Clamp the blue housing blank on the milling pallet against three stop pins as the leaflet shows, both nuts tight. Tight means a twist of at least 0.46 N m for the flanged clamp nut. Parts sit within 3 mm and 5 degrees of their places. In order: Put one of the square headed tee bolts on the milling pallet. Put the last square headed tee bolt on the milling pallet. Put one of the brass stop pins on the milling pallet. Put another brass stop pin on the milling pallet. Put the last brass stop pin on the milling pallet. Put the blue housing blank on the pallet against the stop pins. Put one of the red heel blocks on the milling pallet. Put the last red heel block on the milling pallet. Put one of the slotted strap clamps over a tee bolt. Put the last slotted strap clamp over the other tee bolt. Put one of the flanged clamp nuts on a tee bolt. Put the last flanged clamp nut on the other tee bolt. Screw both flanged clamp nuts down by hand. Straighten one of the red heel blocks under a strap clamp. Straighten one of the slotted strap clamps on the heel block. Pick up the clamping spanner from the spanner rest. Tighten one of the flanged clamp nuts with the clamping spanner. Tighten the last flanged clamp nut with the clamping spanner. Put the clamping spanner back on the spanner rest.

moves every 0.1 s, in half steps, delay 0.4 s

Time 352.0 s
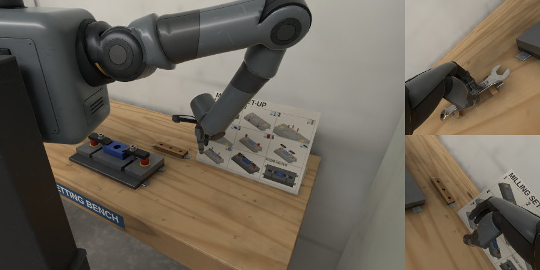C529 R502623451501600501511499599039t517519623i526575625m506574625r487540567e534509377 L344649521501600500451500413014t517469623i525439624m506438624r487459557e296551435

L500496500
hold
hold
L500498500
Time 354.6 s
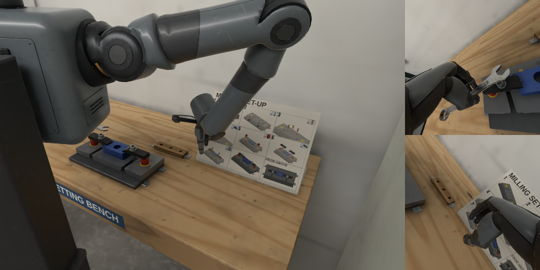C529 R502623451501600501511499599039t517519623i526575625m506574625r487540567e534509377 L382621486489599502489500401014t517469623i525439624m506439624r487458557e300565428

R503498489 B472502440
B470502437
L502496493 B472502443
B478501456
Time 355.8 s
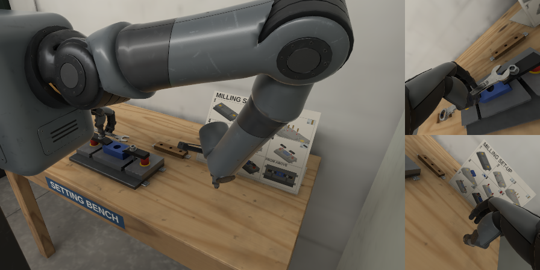C529 R515623407501600501537499593039t517519623i526575625m506574625r487540567e527509327 L409621471490599504464500407014t517469623i525439624m506439624r487458557e314565435

hold
hold
hold
L500508500
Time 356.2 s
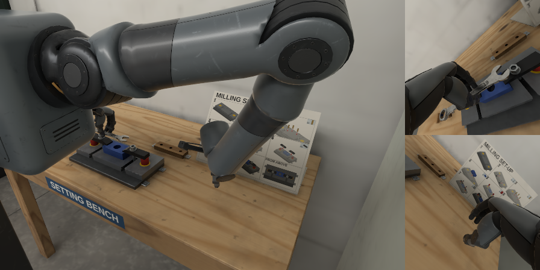C529 R515623406501600501536499593039t517519623i526575625m506574625r487540567e527509327 L408621471490599504464501407014t517469623i525439624m506439624r487458557e314565435

L499520498
L500524500
L501520502
L501512502
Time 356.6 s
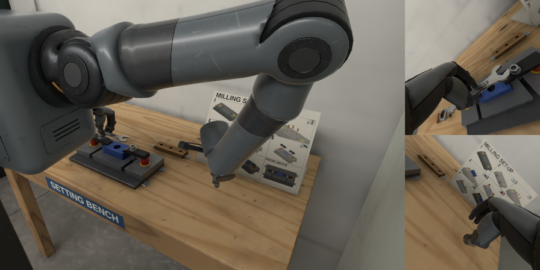C529 R515623407501600501536499593039t517519623i526575625m506574625r487540567e527509327 L409622471490599504464500407014t517469623i525439624m506439624r487458557e314566435

hold
hold
hold
hold
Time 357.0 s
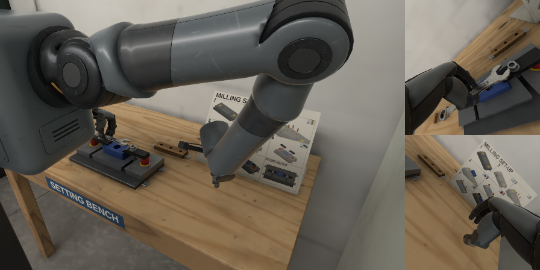C529 R515623406501600501537499593039t517519623i526575625m506574625r487540567e527509327 L409626471490599504464500407014t517469623i525439624m506439624r487458557e315567434

L506508500501506504500
L513514503504512505500
L515512502503510503500
L514504498501504502500
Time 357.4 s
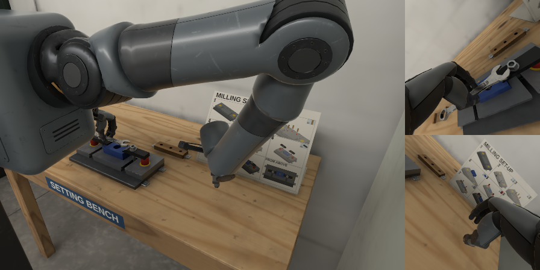C529 R515623406501600501537499593039t517519623i526575625m506574625r487540567e527509327 L409627471490599504464500407014t517469623i525439624m506439624r487458557e315567434

L514498498
L512498499
L506500498
hold
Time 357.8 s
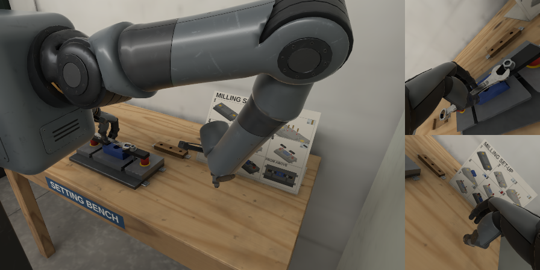C529 R515623406501600501537499593039t517519623i526575625m506574625r487540567e527509327 L411629472488599506458501409014t517469623i525439624m506439624r487458557e317569435

hold
hold
hold
hold
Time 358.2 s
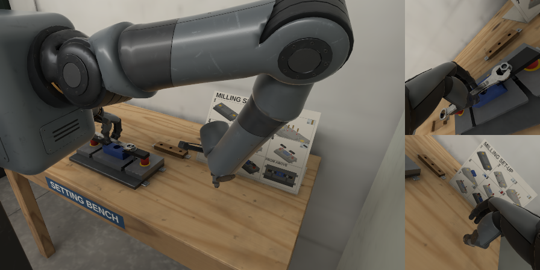C529 R515623406501600501537499593039t517519623i526575625m506574625r487540567e527509327 L413629471488599506458501409014t517469623i525439624m506439624r487458557e319570436

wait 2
L504498499
L510498497
L512498497
L512498499501502502500
L510498506501510502500
L510500512500520500500
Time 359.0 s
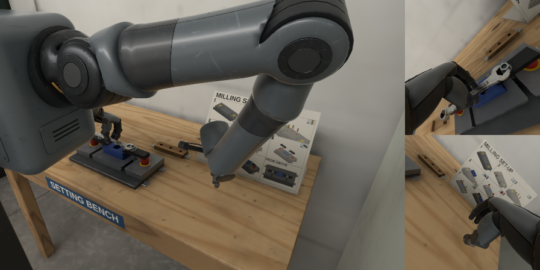C529 R515623406501600501537499593039t517519623i526575625m506574625r487540567e527509327 L414629471488599506458501409014t517469623i525439624m506439624r487458557e320570436

L512498521499534498500e489468520
L516498527500544500500
L521498529500548500500
L526498526500550500500
